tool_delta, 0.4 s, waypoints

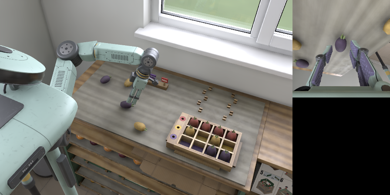R -65 925 942, -34 94 0, 0 0 -100, 45. Base. Camera 1014, 0 70 71, 100 0 0

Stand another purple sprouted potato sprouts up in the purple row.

R511500547500500500505
